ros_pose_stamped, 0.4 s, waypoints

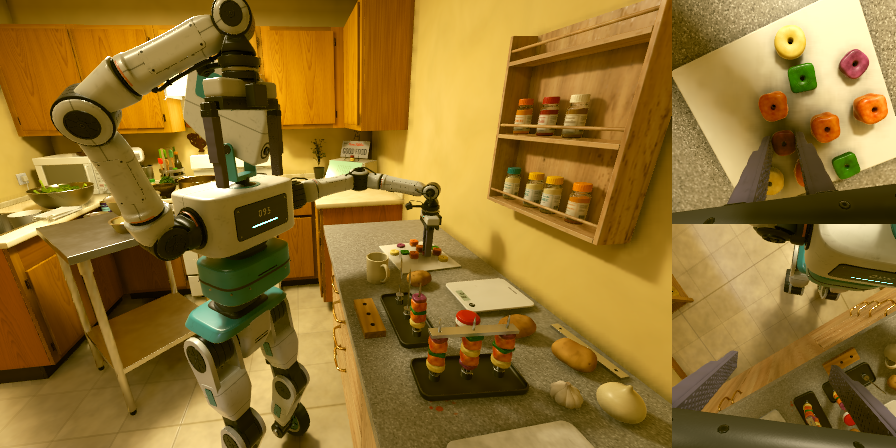R 324 -185 1383, 0 0 -100, 0 100 0, 128. L 464 582 947, 0 0 -100, -49 87 0, 32. Base. Camera 779 -590 1487, -51 79 -33, 84 54 -2
right_pose: {position: {x: 0.3236, y: -0.1849, z: 1.3834}, orientation: {x: 0.000, y: -1.000, z: 0.000, w: 0.000}}
right_gripper: {position: 0.1280}
left_pose: {position: {x: 0.4638, y: 0.5822, z: 0.9467}, orientation: {x: 0.252, y: -0.968, z: 0.000, w: 0.000}}
left_gripper: {position: 0.0321}
base: {forward: 0.0000, left: 0.0000, turn_left: 0.000}

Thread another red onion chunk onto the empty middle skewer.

right_pose: {position: {x: 0.3233, y: -0.1852, z: 1.3834}, orientation: {x: 0.000, y: -1.000, z: 0.000, w: 0.000}}
left_pose: {position: {x: 0.4672, y: 0.5596, z: 1.0320}, orientation: {x: 0.256, y: -0.967, z: 0.000, w: -0.002}}
left_gripper: {position: 0.0298}
